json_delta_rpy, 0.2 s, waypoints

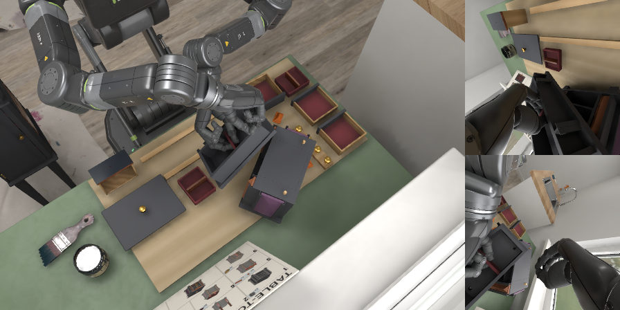R 650 -34 1120, 49 4 -87, -1 100 5, 0, tips 16 42 122, 23 50 124, 6 43 119, -10 42 57, -21 38 54. L 596 -44 983, 88 23 -41, 2 85 53, 0, tips 16 -39 123, 23 -55 125, 6 -54 125, -10 -41 58, -20 -38 54. Base. Camera 967 -325 1887, -34 26 -90, 59 81 1

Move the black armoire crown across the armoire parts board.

{"right": {"position": {"x": -0.1, "y": 0.1, "z": 0.0}, "rotation": {"roll": -0.1, "pitch": 0.0, "yaw": 0.0}, "thumb": {"thumb_x": -0.5, "thumb_y": 5.7, "thumb_z": -1.9}, "index": {"index_x": -1.8, "index_y": -5.5, "index_z": -2.3}, "middle": {"middle_x": -0.3, "middle_y": -1.4, "middle_z": -1.2}, "ring": {"ring_x": -0.2, "ring_y": -0.6, "ring_z": 0.1}, "little": {"little_x": 1.3, "little_y": 0.7, "little_z": 0.0}}, "left": {"position": {"x": -3.5, "y": -0.9, "z": 0.7}, "rotation": {"roll": 0.1, "pitch": 0.0, "yaw": 0.0}, "thumb": {"thumb_x": 2.6, "thumb_y": -24.9, "thumb_z": -11.5}, "index": {"index_x": -2.2, "index_y": 12.4, "index_z": -6.0}, "middle": {"middle_x": -1.3, "middle_y": 11.7, "middle_z": -6.1}, "ring": {"ring_x": -0.2, "ring_y": -0.4, "ring_z": -0.6}, "little": {"little_x": 0.8, "little_y": -0.3, "little_z": 0.0}}}
